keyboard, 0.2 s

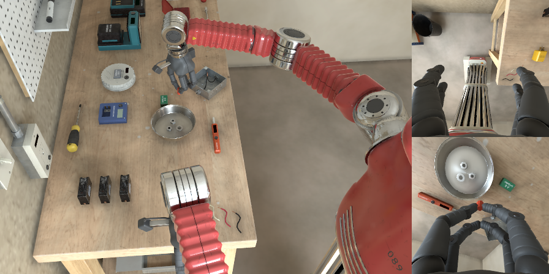R -64 921 942, 7 100 4, -57 0 82, 4, tips 19 -10 145, 18 10 144, -18 5 143, -18 -5 143. L -29 806 340, 0 100 0, -8 0 100, 126, tips 18 74 147, 18 -74 147, -18 -74 147, -18 74 147. Camera 1055, 1 78 62, 100 -1 0

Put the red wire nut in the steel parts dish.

R> a27 f13 s40 i1 l1 x4
